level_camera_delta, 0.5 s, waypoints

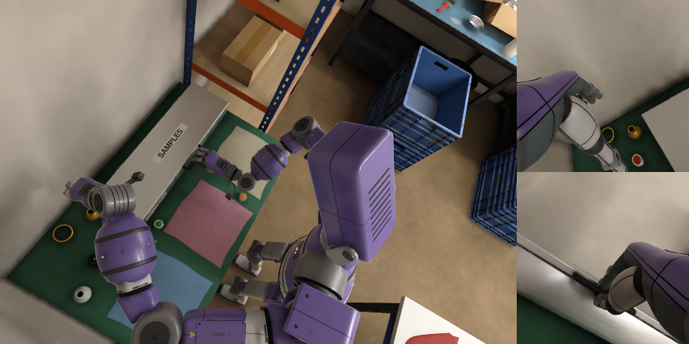R 27 1106 502, -68 65 35, -57 -76 30, 0, tips 15 40 124, 20 52 126, 3 50 125, -13 57 121. L -232 893 262, 0 100 0, 90 0 -44, 96, tips 15 12 123, 21 -106 124, 4 -106 125, -13 -107 122. Base. Camera 1175, 23 89 39, 97 -25 0

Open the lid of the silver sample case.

R499486501500499500500t501510497i500491496m501496498r500499500 L500499500 B500500500
